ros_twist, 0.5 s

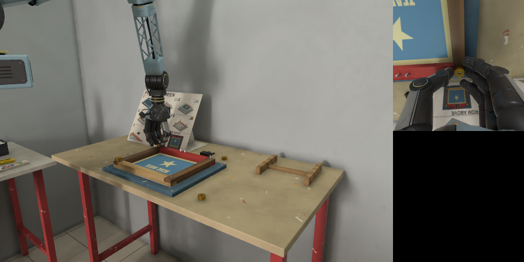R 645 231 69, -1 3 -100, -26 97 3, 22, tips 0 -22 176, 30 17 177, 0 24 179, -30 15 177. Camera 169 -948 433, 48 84 -25, 86 -50 -2

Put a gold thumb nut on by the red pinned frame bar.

twist: {linear: {x: 0.003, y: 0.003, z: 0.001}, angular: {x: 0.00, y: 0.01, z: 1.99}}
gripper: {position: 0.033}
thumb: {thumb_x: 0.000, thumb_y: -0.012, thumb_z: 0.000}
index: {index_x: 0.000, index_y: 0.016, index_z: 0.001}
middle: {middle_x: 0.000, middle_y: 0.010, middle_z: -0.001}
ring: {ring_x: 0.000, ring_y: 0.019, ring_z: 0.002}
